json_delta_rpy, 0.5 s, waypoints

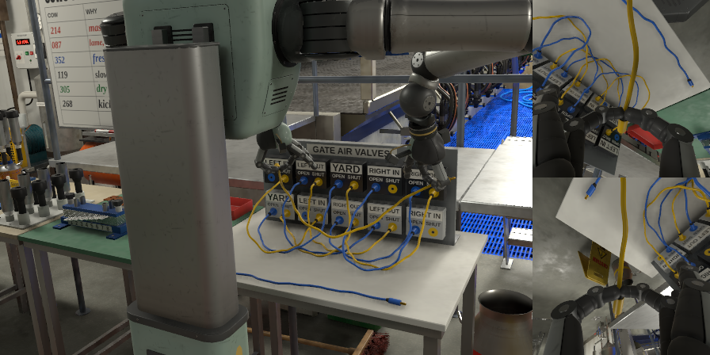R 419 -335 280, 37 -7 -92, 67 71 22, 0, tips 0 -10 128, 23 83 143, 0 5 130, -23 82 143. L 415 72 285, 32 4 -95, -60 78 -17, 0, tips 0 13 130, 23 -89 139, 0 -3 132, -23 -89 139. Base. Camera -842 -633 668, 83 49 -27, 50 -87 -6

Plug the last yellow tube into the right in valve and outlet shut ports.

{"right": {"position": {"x": 4.8, "y": -1.0, "z": 21.2}, "rotation": {"roll": 0.5, "pitch": -0.6, "yaw": 5.6}, "thumb": {"thumb_x": 0.0, "thumb_y": 22.1, "thumb_z": -18.0}, "index": {"index_x": 0.0, "index_y": -4.1, "index_z": 1.6}, "middle": {"middle_x": 0.0, "middle_y": -33.0, "middle_z": -32.6}, "ring": {"ring_x": 0.0, "ring_y": -0.6, "ring_z": -0.4}}, "left": {"position": {"x": 5.0, "y": -20.3, "z": 19.4}, "rotation": {"roll": -1.1, "pitch": -0.2, "yaw": -5.0}, "thumb": {"thumb_x": 0.0, "thumb_y": -18.2, "thumb_z": -12.0}, "index": {"index_x": 0.0, "index_y": 2.6, "index_z": 1.4}, "middle": {"middle_x": 0.0, "middle_y": 26.9, "middle_z": -22.9}, "ring": {"ring_x": 0.0, "ring_y": 2.5, "ring_z": 1.7}}, "base": {"forward": 0.2, "left": 0.0, "turn_left": 0.0}}
